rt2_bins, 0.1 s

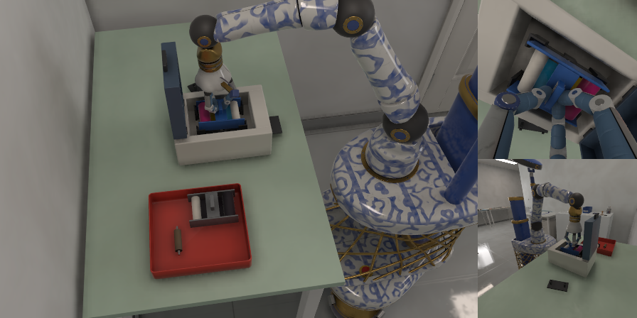R 511 -180 133, -6 2 -100, 100 -7 -6, 5, tips 0 -16 146, 5 5 143, -6 5 143. Base. Camera 625 703 1137, -11 -57 -82, -98 21 -2

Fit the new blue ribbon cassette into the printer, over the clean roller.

0 128 128 128 128 128 128 255 128 128 128 128 128 128 129 127 127 128 128 128
